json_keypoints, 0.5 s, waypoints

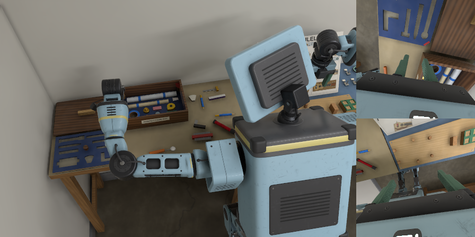R 322 -174 272, 0 0 -100, 0 -100 0, 110. L 392 615 113, -1 5 -100, 100 1 -1, 36. Base. Camera -473 448 1183, 62 -7 -79, -14 -99 -3
{"right": {"points": [321.9, -173.9, 392.1, 322.0, -108.8, 272.1, 321.9, -238.8, 272.0]}, "left": {"points": [393.9, 609.2, 233.0, 420.3, 615.7, 112.8, 364.5, 615.0, 113.5]}, "base": [0.0, 0.0, 0.000]}

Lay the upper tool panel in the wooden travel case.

{"right": {"points": [321.8, -173.8, 392.2, 322.0, -108.8, 272.2, 321.8, -238.8, 272.2]}, "left": {"points": [348.2, 762.9, 201.9, 375.6, 764.1, 81.8, 319.8, 763.1, 82.0]}, "base": [0.2, -0.1, 0.000]}
